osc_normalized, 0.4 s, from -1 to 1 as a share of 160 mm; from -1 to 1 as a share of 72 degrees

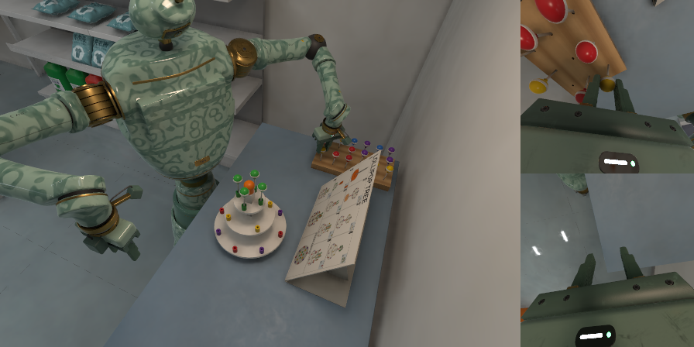R 428 -328 282, -1 2 -100, 84 54 0, 45. L 316 453 93, -13 3 -99, -25 -97 0, 26. Base. Camera 856 -257 892, -54 39 -74, 58 81 1

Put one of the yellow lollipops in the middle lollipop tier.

[0.000, 0.000, 0.000, 0.000, 0.000, 0.000, 0.17, -0.004, -0.009, 0.195, 0.000, 0.000, 0.000, 0.58, 0.000, 0.000, 0.000]
